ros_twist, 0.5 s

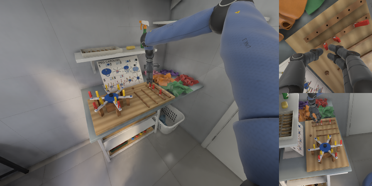R 893 -243 101, -7 -3 -100, -97 26 6, 13, tips 0 -19 176, 15 18 178, -15 17 178. Base. Head -10 35. Camera 144 -19 515, 80 -14 -58, -17 -99 0

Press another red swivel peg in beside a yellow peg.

twist: {linear: {x: 0.001, y: -0.001, z: -0.020}, angular: {x: 0.00, y: 0.00, z: 0.00}}
gripper: {position: 0.013}
thumb: {thumb_x: 0.000, thumb_y: 0.000, thumb_z: 0.000}
index: {index_x: 0.000, index_y: 0.000, index_z: 0.000}
middle: {middle_x: 0.000, middle_y: 0.000, middle_z: 0.000}
cmd_vel: {linear: {x: 0.000, y: 0.000}, angular: {z: 0.000}}
head: {pan: 0.00, tilt: 0.00}
